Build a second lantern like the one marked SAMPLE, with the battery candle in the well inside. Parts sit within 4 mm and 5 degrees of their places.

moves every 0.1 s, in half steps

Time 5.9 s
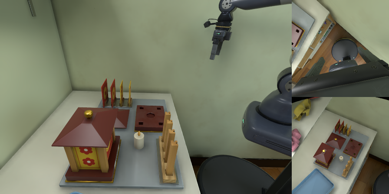C530 R592547445499600500556500583110e656466395

hold
B501500503
B505501512
R500500500 B511503523
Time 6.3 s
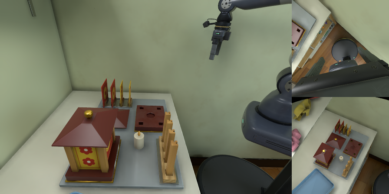C530 R589547443499600500554500584110e655466395

B516505535
B520506545
B524507555
B527508562
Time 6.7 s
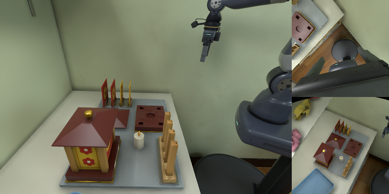C530 R572547433499600500541500591110e646466395

B530509569
B532510573
B533511575
B535511578
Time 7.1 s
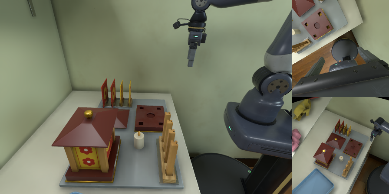C530 R549547413499600500520500598110e630466393

B534510576
B532510573
B530510569
B527509563
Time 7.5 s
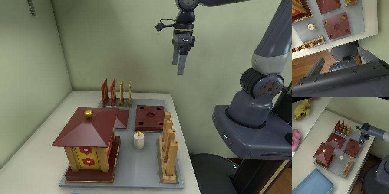C530 R531547389499600500498500600110e614466387

B524507554
B520505544
B515504534
B510503523
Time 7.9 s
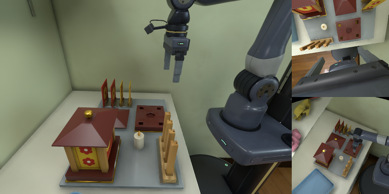C530 R524547374499600500485500599110e606466382

B505502511
hold
hold
hold
